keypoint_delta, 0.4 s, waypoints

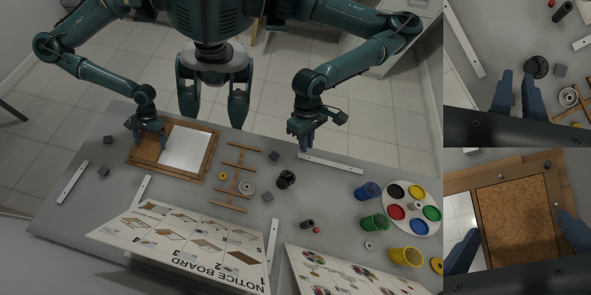R -277 744 394, -11 91 -41, -96 0 27, 100. L 264 570 296, 24 91 -34, -82 1 -57, 14. Base. Camera 775, 1 89 45, 100 -1 0

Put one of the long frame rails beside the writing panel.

R498459459453500514547501488 L500500500 B500500500
